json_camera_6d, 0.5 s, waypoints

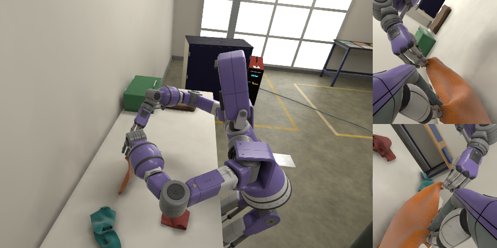R -265 51 1253, -48 74 46, -7 50 -87, 0, tips 16 37 125, 20 52 126, 8 51 127, -12 47 122. L -273 142 1112, -48 70 53, -3 58 -81, 0, tips 15 -41 124, 21 -54 127, 5 -42 123, -13 -47 122. Base. Camera 991, 9 -83 -54
{"right": {"position": [-0.265, 0.051, 1.253], "rotation": [0.873, 0.449, 0.190, -0.068, 0.497, -0.865], "gripper": 0.000, "thumb": [0.016, 0.037, 0.125], "index": [0.020, 0.052, 0.126], "middle": [0.008, 0.051, 0.127], "ring": [-0.012, 0.047, 0.122]}, "left": {"position": [-0.273, 0.142, 1.112], "rotation": [0.877, 0.407, 0.255, -0.034, 0.583, -0.812], "gripper": 0.000, "thumb": [0.015, -0.041, 0.124], "index": [0.021, -0.054, 0.127], "middle": [0.005, -0.042, 0.123], "ring": [-0.013, -0.047, 0.122]}, "base": [0.000, 0.000, 0.000]}

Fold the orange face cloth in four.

{"right": {"position": [-0.245, 0.065, 1.263], "rotation": [0.884, 0.429, 0.186, -0.063, 0.503, -0.862], "gripper": 0.000, "thumb": [0.019, 0.075, 0.105], "index": [0.019, 0.030, 0.115], "middle": [0.005, 0.038, 0.119], "ring": [-0.012, 0.047, 0.122]}, "left": {"position": [-0.252, 0.157, 1.121], "rotation": [0.887, 0.393, 0.244, -0.034, 0.581, -0.813], "gripper": 0.000, "thumb": [0.020, -0.077, 0.105], "index": [0.019, -0.028, 0.115], "middle": [0.005, -0.037, 0.119], "ring": [-0.013, -0.047, 0.122]}, "base": [0.000, 0.000, 0.000]}
